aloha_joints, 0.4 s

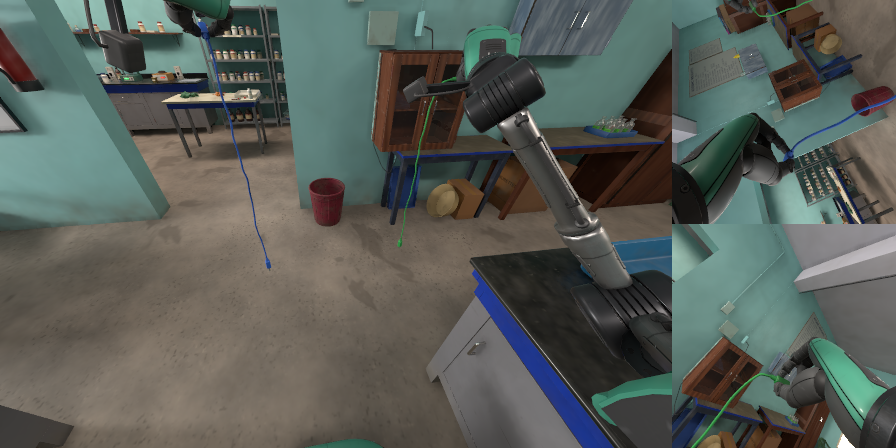R joints 48 45 -20 119 -10 -72 45, 575 -331 507, 80 -39 -46, 44 -16 89, 0, tips 15 36 124, 17 57 125, 7 45 63, -11 43 56, -22 42 51. L joints 87 34 -42 101 47 -76 -45, 583 128 573, 88 32 -34, -34 94 0, 1, tips 15 -35 124, 16 -58 125, 7 -45 64, -10 -42 57, -22 -42 52. Torso joints 369. Base. Head -8 38. Camera 93 -12 559, 77 -11 -63, -14 -99 0
[1.518, 0.585, -0.726, 1.762, 0.825, -1.328, -0.777, 0.01, 0.015, -0.035, 0.124, 0.016, -0.058, 0.125, 0.007, -0.045, 0.064, -0.010, -0.042, 0.057, -0.022, -0.042, 0.052, 0.833, 0.779, -0.350, 2.076, -0.177, -1.255, 0.777, 0.00, 0.015, 0.036, 0.124, 0.017, 0.057, 0.125, 0.007, 0.045, 0.063, -0.011, 0.043, 0.056, -0.022, 0.042, 0.051, 0.369, 0.000, 0.000, 0.000, -0.139, 0.662]

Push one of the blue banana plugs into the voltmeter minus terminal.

[1.519, 0.582, -0.728, 1.757, 0.823, -1.327, -0.778, 0.00, 0.016, -0.042, 0.122, 0.017, -0.051, 0.123, 0.007, -0.045, 0.063, -0.010, -0.042, 0.057, -0.021, -0.041, 0.051, 0.832, 0.780, -0.349, 2.072, -0.176, -1.252, 0.778, 0.00, 0.017, 0.051, 0.119, 0.018, 0.042, 0.119, 0.007, 0.045, 0.063, -0.010, 0.043, 0.056, -0.021, 0.041, 0.052, 0.369, 0.031, -0.001, 0.000, -0.138, 0.662]
